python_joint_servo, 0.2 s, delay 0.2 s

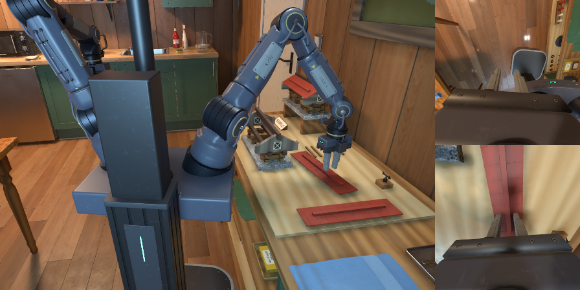R joints 32 29 -51 106 30 38 -122, 177 -576 67, 0 0 -100, 42 -91 0, 27. L joints 20 -7 9 114 -20 70 -5, 316 326 283, 0 0 -100, 0 -100 0, 29. Torso joints 539. Base. Camera -772 -266 610, 89 10 -44, 10 -99 -1
right.servo_j([0.565, 0.507, -0.896, 1.853, 0.517, 0.657, -2.122])
right.gripper.move(0.027)
left.servo_j([0.342, -0.123, 0.156, 1.982, -0.345, 1.230, -0.082])
left.gripper.move(0.029)
torso.move(0.539)
base.move(0.000, 0.000, 0.000)

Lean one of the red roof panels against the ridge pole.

right.servo_j([0.494, 0.597, -0.855, 1.857, 0.576, 0.591, -2.050])
left.servo_j([0.342, -0.123, 0.156, 1.980, -0.344, 1.233, -0.082])
